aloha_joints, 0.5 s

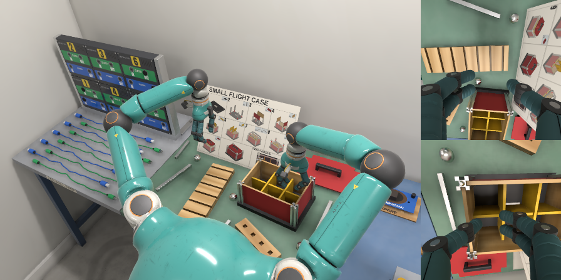R joints 148 53 -110 103 123 -67 -22, 479 -55 156, 1 7 -100, 3 100 7, 24, tips 0 -21 145, 12 20 147, -12 20 147. L joints 128 83 -78 96 -69 103 44, 499 290 248, 0 0 -100, 100 0 0, 44, tips 0 31 145, 12 -30 147, -12 -30 147. Torso joints 387. Base. Camera -337 -371 1124, 60 47 -65, 52 -84 -12
[2.236, 1.444, -1.356, 1.679, -1.204, 1.798, 0.771, 0.35, 0.000, 0.031, 0.145, 0.012, -0.030, 0.147, -0.012, -0.030, 0.147, 2.578, 0.932, -1.923, 1.791, 2.141, -1.163, -0.384, 0.19, 0.000, -0.021, 0.145, 0.012, 0.020, 0.147, -0.012, 0.020, 0.147, 0.387, 0.000, 0.000, 0.000]

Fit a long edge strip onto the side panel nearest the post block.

[2.236, 1.444, -1.356, 1.676, -1.205, 1.799, 0.769, 0.35, 0.000, 0.032, 0.145, 0.012, -0.030, 0.146, -0.012, -0.030, 0.147, 2.499, 1.169, -2.019, 1.879, 2.022, -1.145, -0.567, 0.19, 0.000, -0.021, 0.145, 0.012, 0.020, 0.147, -0.012, 0.020, 0.147, 0.387, 0.000, 0.000, 0.000]
